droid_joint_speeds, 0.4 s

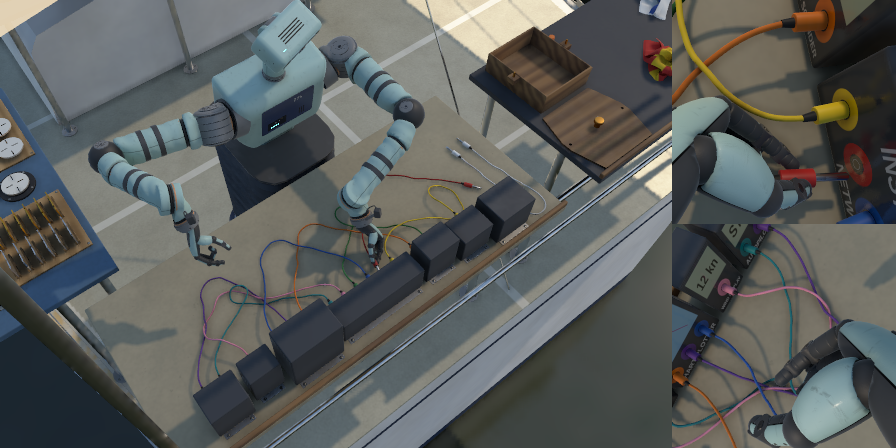R joints 134 131 -109 123 -104 79 -77, 444 -419 220, 56 66 -50, 18 -68 -71, 18, tips 13 18 105, 13 61 105, 5 36 62. L joints 102 27 -91 86 -146 79 12, 620 -54 39, 71 -54 -45, 0 -64 77, 3, tips 12 -28 104, 13 -50 106, 6 -37 56. Torso joints 169. Base. Camera 1297 -641 1628, -45 30 -84, 60 80 -3

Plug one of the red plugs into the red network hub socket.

[0.00, 0.00, 0.00, 0.00, 0.00, 0.00, 0.00, 0.78, 0.000, 0.000, 0.000, 0.000, 0.000, 0.000, 0.000, 0.000, 0.000, 0.01, 0.02, -0.01, 0.10, -0.04, 0.04, 0.07, 1.00, 0.000, 0.000, 0.000, 0.000, 0.000, 0.000, 0.000, 0.000, 0.000, 0.000, 0.000, 0.000, 0.000]
